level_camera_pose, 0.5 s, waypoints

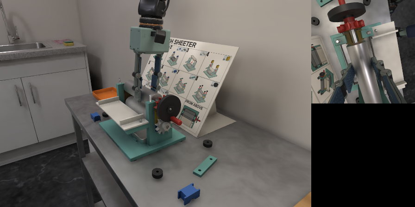R -32 225 598, -10 99 -7, -83 -12 -54, 42. Base. Camera 1171, -1 40 92, 100 2 0
R492556399490599493417488446042 B500500500

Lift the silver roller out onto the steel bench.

R495542398490599493417488446033
